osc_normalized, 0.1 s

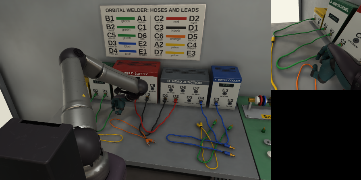R 555 77 42, -27 30 -91, 74 68 0, 7, tips 17 31 107, 18 63 108, 7 43 74, -10 40 66, -21 39 60. Base. Camera -333 -265 761, 83 21 -53, 21 -98 -5

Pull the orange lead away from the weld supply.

[0.000, 0.000, 0.000, 0.000, 0.000, 0.000, 0.86, 0.000, 0.000, 0.000, 0.000, 0.000, 0.000, 0.000, 0.000, 0.000, 0.000, 0.000, 0.000, 0.000, 0.000, 0.000, 0.000, 0.000, 0.000]
